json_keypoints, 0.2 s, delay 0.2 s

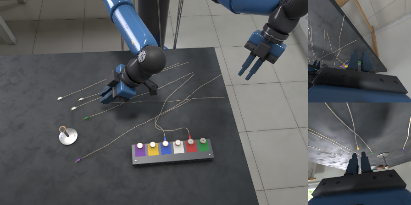R 553 -127 40, 11 -63 -77, 99 17 0, 14. L 476 306 114, 34 -26 -91, 59 81 -1, 14. Camera 916 14 691, -48 2 -88, -5 100 5
{"right": {"points": [540.2, -51.9, 132.5, 536.8, -130.2, 40.0, 570.1, -124.5, 40.2]}, "left": {"points": [435.4, 336.3, 223.0, 486.2, 319.4, 114.2, 466.0, 291.9, 114.4]}}

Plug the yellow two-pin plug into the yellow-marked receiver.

{"right": {"points": [541.7, -53.5, 131.8, 536.5, -131.9, 39.6, 569.9, -126.8, 39.6]}, "left": {"points": [435.2, 336.5, 223.0, 486.1, 319.5, 114.3, 465.8, 292.0, 114.4]}}
